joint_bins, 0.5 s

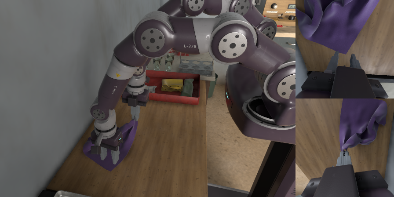R joints -30 52 17 75 0 32 -60, 480 56 897, 5 3 -100, 100 0 5, 3. L joints 5 59 17 75 1 27 -103, 524 231 837, 3 -1 -100, -99 11 -3, 38. Torso joints 776. Base. Camera 251 685 1419, 23 -81 -55, -97 -26 -2

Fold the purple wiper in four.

128 128 128 128 128 128 128 1 129 140 130 119 129 122 70 103 128 128 128 128
